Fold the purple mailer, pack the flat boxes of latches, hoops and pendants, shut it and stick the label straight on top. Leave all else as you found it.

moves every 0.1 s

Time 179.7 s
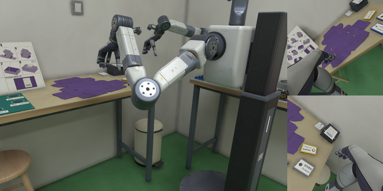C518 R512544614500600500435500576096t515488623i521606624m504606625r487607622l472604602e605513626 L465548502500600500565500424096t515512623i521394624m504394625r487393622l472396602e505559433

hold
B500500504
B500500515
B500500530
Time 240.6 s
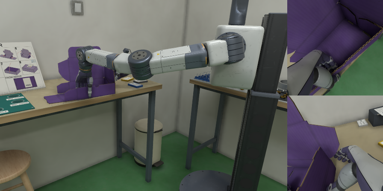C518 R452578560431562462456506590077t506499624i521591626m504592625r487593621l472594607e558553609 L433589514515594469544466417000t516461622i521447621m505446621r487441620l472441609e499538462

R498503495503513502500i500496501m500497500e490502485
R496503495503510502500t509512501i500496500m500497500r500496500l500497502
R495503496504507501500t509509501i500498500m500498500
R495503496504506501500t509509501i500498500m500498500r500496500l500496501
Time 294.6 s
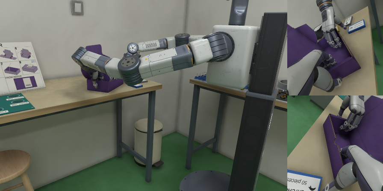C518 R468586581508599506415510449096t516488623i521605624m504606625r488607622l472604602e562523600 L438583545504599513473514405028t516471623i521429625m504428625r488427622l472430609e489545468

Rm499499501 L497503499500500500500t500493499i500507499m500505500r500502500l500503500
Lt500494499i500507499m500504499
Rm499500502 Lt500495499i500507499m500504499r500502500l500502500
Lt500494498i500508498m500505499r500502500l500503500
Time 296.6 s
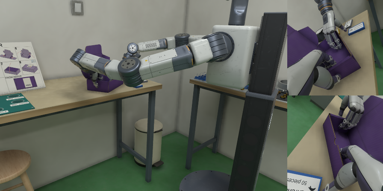C518 R468587581508599506415510449096t516488623i521605624m505606625r488607622l472604602e562523600 L438583544506598519472520406014t516463623i520435626m504434626r487434621l472435609e490547467

L497496499504501498500t503473488m501512496
Lt503472486i499521492m501512495
hold
Rm499499502 L499496502501500500500t503471486i499519493m500510496r500502500l500502500
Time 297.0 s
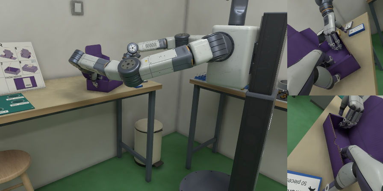C518 R468586581508599506415510449096t516488623i521605624m505607625r488607622l472604602e562523600 L438582544507597522471523407007t516461622i520440624m504439624r488436620l472437609e490547467

Rm498499502 L499497502
Li501514495m500505499l500503500
Lt504473486r500502500l500503499
Lt504472486m501506498l500504499
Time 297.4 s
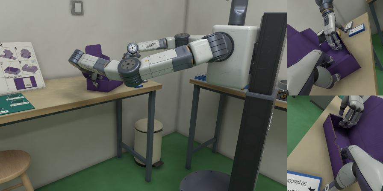C518 R468586581508599506415510449096t516488623i521605624m504607625r488607622l472604602e563523600 L437582543507597522471524407004t516461622i522442625m504441624r488438620l472438609e490547467

L499499503499500500500t502476489i499513495m501505498
L499501503497500501500t502478490i498511496m500504498r500501500l500502500
L499503503495500502500t501480492i498510497m500503499l500502500
Rm499499502 L500505503494500502500t501481492i499509497
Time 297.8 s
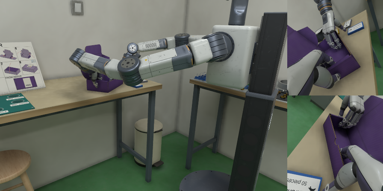C518 R468586581508599506415510449096t516488623i521605624m504607625r488607622l472604602e562523600 L437583544505598517470518406004t516461623i520442625m504441624r488439620l472439609e489546468

L500507503494500502500t501482493i500508497m500502499l500502500
L499509503494500502500t502483493
Rm500498502 L499511503493500501500
Rm500497502 L499512502493500501500t501484494m500502500l500502500
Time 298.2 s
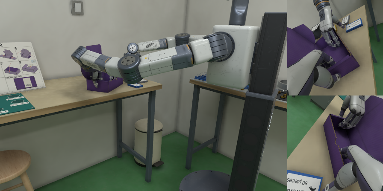C518 R468586581509599506415511449096t516488623i521605624m503608625r488607622l472604602e562523600 L437583544502600509470509405004t516461623i521442625m504441624r488439620l472440610e489544469

L499514502493500501500
L499515502493500501500
Rm501496502 L499516502493500501500t501485494i500508498l500502499
L499518502493500501500
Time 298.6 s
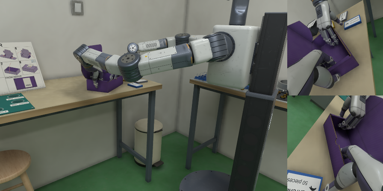C518 R468586581508599506415511449096t516488623i521605624m503608625r488607622l472604602e562523600 L437584544499600501470501405004t516460622i521441625m504441625r488439620l472441609e488543471

Rm501495502 L499518502494500501500
L499516502496500500500
Rm501495502
Rm501494502
hold
R501515501 L499513501499500499500t501492497i499504498m500501499l500500501
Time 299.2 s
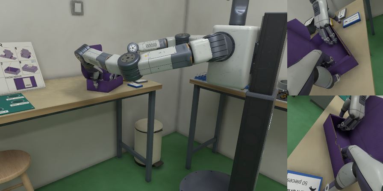C518 R468586581508599506415511449096t516488623i521605624m503608625r488607622l472604602e562523600 L437585544498600498470497405005t516461623i521442625m504441625r488439620l472441609e488542472

R501517501m502494502 L498510500501500498500t500499500i500501500m500501500l500500501
R502518501m501494502 L498507499503500497500t500502500i500498500m500498500r500498500l500498500
R503518502 L497504499505500497500t500503500i500496500m500495500r500496500l500496499
L497502499504500498500t500509500i500489500m500491500r500490500l500492499
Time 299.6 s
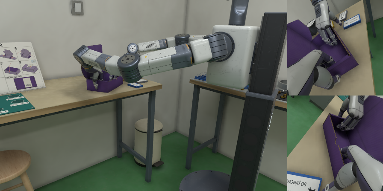C518 R467587581507600506415509449096t516488623i521605624m505606624r488607622l472604602e562524600 L438585544501600503470503405010t516464623i521440625m504439625r488437620l472439609e489543470

L498501500t500514501i500488500m500490500r500492501l499487500
L498492501502500499500t500513501i500490500m500491500r500493501l500489500
Rm500495503 L497471500505500497500t500515501i500488500m500488500r500489501l500488500
R504517501 L496458491508498495500l501492500
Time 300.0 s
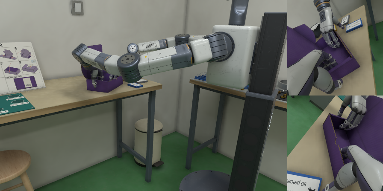C518 R467587581507600506415509449096t516488623i521605624m505606624r488607622l472604602e563524600 L438578544503600508470509405039t515480624i521425625m504426625r487426622l472425609e488542469

L493461475510494492500l501494500
L490473466509491489500l501496500
Rm499495504 L487486470506488488500
L486495479503486488500e503504486
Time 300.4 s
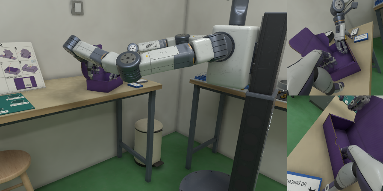C518 R468587581507600506415509449096t516488623i521605624m504606625r488607622l472604602e563524600 L435564532514597522485524404051t515486624i521420625m504420625r487420622l473418609e488540458

L485499486502485489500
L485501489501485489500
L485502488501484488500
Rm499496502 L485501488501484489500
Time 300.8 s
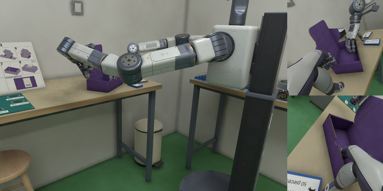C518 R468587581507600505415509449096t516488623i521605624m504606626r488607622l472604602e563523601 L431563526524593530512527405051t515486624i521420625m504420625r487420622l473417609e489541454

L485501489501484489500
L485502491501484489500
L484502493501485489500
L484502497501485489500
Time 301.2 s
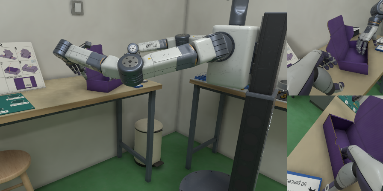C518 R468587581507600505415509449096t516488623i521605624m504606625r488607622l472604602e563523601 L426562521530587538538525411051t515486624i521420625m504420625r487420622l473417609e490541450

Rm500497502 L483502501502485489500
L482504505502485489500
L482504510502485489500
L482504514502484488500
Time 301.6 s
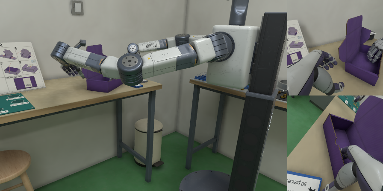C518 R468587581507600506415509449096t516488623i521605624m504606625r488607622l472604602e563524601 L419562523535580548561520423051t515486624i521420625m504420625r487420622l473417609e490541452

L482504515502485488500
L483504513502486490500
L485504512502487491500
L486504511502489492500e498495505
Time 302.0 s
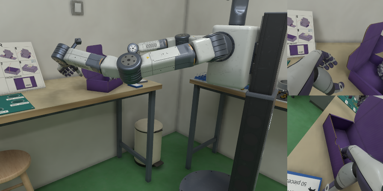C518 R468587581507600506415509449096t516488623i521605624m504606625r488607622l472604602e563523601 L413562528535573559578512439051t515486624i521419625m504420625r487420622l473417609e489541456

L488503511501491493500e496483500
Rm499497503 L490503509501493495500e496475495
Re495510491 L491504505501494496500e496476496
L491504503501494495500e498480498
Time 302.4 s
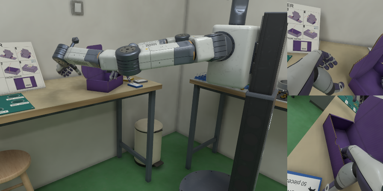C518 R468587581507600506415509449096t516488623i521605624m504606625r488607622l472604602e563524601 L410562532534569564585507447051t515486624i521419625m504420625r487420622l473417609e487532455

L491505505500494495500e498481502
Rm499497502 L491505506500494495500e498482505
L490504508501492494500e497481508
Re493505489 L488504509501490493500e498478513
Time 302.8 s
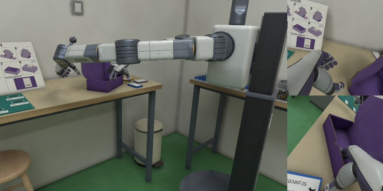C518 R468587581507600505415509449096t516488623i521605624m504606625r488607622l472604602e563524601 L407562534533565569590500457051t515486624i521419625m504420625r487420622l473417609e486524458

Re493505489 L488504509501491493500e498480516
Rm499498502 L490504505501494496500e499490511
hold
L497505501
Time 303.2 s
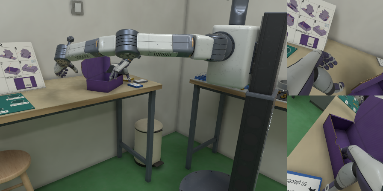C518 R468587581507600505415509449096t516488623i521605624m504606625r488607622l472604602e563524601 L404562536530561573594495465051t515486624i521419625m504420625r487420622l473417609e485519462

hold
Rm500498503 L498504504
L500504512499500499500
L504504519499501498500
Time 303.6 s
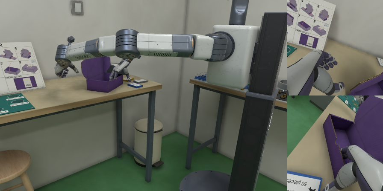C518 R468587581507600506415509449096t516488623i521605624m504606625r488607622l472604602e563524601 L404562538530562573594495466051t515486624i521419625m504420625r487420622l473417609e485519463

L507504518499503497500
L509505512500504495500
R503518501 L513506503501503495500
L516507496502501497500
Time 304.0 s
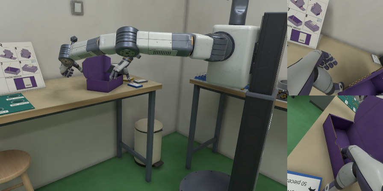C518 R468587581507600505415509449096t516488623i521605624m504606625r488607622l472604602e563524601 L410563543537560571592490461051t516486624i521419625m504420625r487420622l473417609e485516464

Rm499498502 L519506494504498500500t499501500e504487464
L521505498506496503500
L521504504507494504500t499504500
L520503510507494503500t499506500
